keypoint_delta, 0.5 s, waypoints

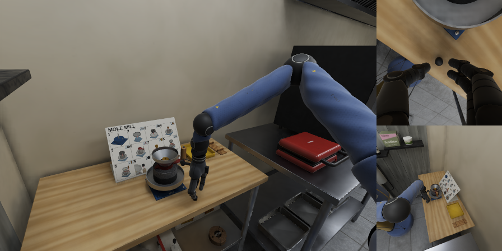R 68 608 647, 1 100 3, 39 -3 92, 40, tips 0 -32 176, 15 31 178, -15 31 178. Base. Camera 666, 2 39 92, 100 -5 0

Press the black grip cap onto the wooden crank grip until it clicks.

R499504499502501505499501497t500500500i500500500m500500500 B500500500
